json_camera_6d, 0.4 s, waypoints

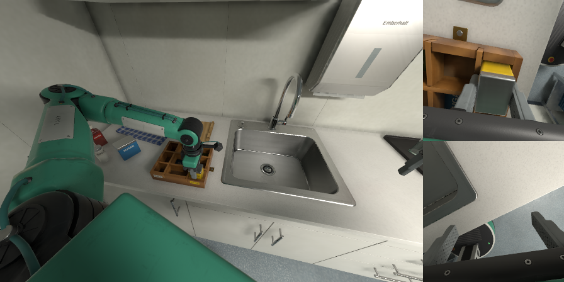R 611 105 386, 0 74 67, 87 33 -36, 110. L -65 124 586, 0 74 68, -19 66 -72, 42. Base. Camera 557, 0 -74 -68
{"right": {"position": [0.611, 0.105, 0.386], "rotation": [0.488, -0.589, 0.644, 0.873, 0.330, -0.360], "gripper": 0.110}, "left": {"position": [-0.065, 0.124, 0.586], "rotation": [0.981, 0.129, -0.145, -0.194, 0.664, -0.722], "gripper": 0.042}, "base": [0.000, 0.000, 0.000]}

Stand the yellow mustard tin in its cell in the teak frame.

{"right": {"position": [0.611, 0.105, 0.387], "rotation": [0.488, -0.589, 0.644, 0.873, 0.330, -0.360], "gripper": 0.110}, "left": {"position": [-0.065, 0.126, 0.588], "rotation": [0.980, 0.135, -0.147, -0.200, 0.663, -0.722], "gripper": 0.063}, "base": [0.000, 0.000, -0.001]}
